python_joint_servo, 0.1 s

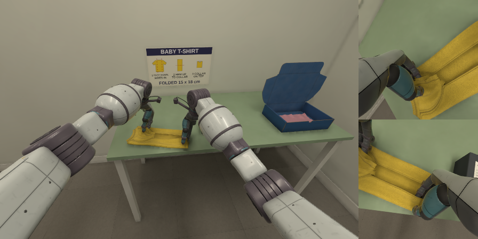R joints 79 13 -29 70 36 -103 44, 847 -87 816, -49 30 -82, 81 -19 -56, 18, tips 22 39 153, 30 77 154, 6 77 154. L joints 102 10 -63 38 52 -82 7, 959 126 823, -40 25 -88, -87 20 45, 18, tips 21 -39 153, 30 -77 154, 6 -77 155. Torso joints 412. Base. Head -5 35. Camera 232 -8 1381, 82 -7 -57, -9 -100 0
right.servo_j([1.382, 0.220, -0.504, 1.216, 0.630, -1.793, 0.761])
right.gripper.move(0.018)
right.move_thumb(0.022, 0.039, 0.153)
right.move_index(0.030, 0.077, 0.154)
right.move_middle(0.006, 0.077, 0.154)
left.servo_j([1.780, 0.177, -1.104, 0.666, 0.913, -1.428, 0.124])
left.gripper.move(0.018)
left.move_thumb(0.021, -0.039, 0.153)
left.move_index(0.030, -0.077, 0.154)
left.move_middle(0.006, -0.077, 0.155)
torso.move(0.412)
base.move(0.000, 0.000, 0.000)
head.move(-0.088, 0.609)

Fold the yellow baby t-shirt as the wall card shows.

right.servo_j([1.392, 0.220, -0.505, 1.206, 0.631, -1.786, 0.747])
left.servo_j([1.790, 0.164, -1.098, 0.636, 0.916, -1.414, 0.110])
